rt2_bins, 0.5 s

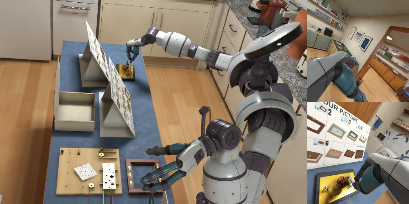R 643 -837 121, 3 -5 -100, 83 -55 5, 0, tips 21 43 153, 24 70 155, 9 54 86. L 469 636 610, 90 3 -44, -2 -99 -11, 119, tips 21 14 152, 30 -130 154, 6 -130 154. Base. Camera 520 1418 1396, -3 -81 -58, -99 -7 15

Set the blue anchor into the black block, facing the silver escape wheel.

0 128 129 122 128 128 128 255 128 128 128 128 128 128 128 128 128 128 128 128 128 128 128 0 128 128 128 128 128 128 128 128 128 128 128 128
